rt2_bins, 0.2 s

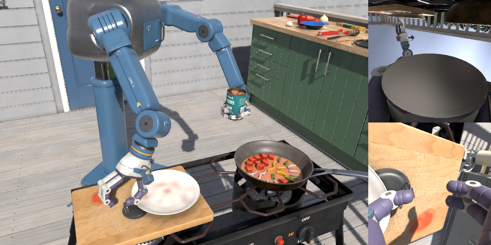R 448 -722 832, -26 -44 -86, -43 -74 51, 43, tips 0 -31 129, 12 30 130, -12 29 130. L 603 -165 873, 11 -99 2, 99 11 0, 17, tips 0 25 142, 12 -10 142, -12 -9 142. Camera 847 -1213 1394, -35 82 -46, 92 39 0

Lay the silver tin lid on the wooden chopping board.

0 123 119 126 128 128 128 167 128 128 128 128 128 128 128 128 128 128 128 128 128 128 128 251 128 128 128 128 128 128 128 128 128
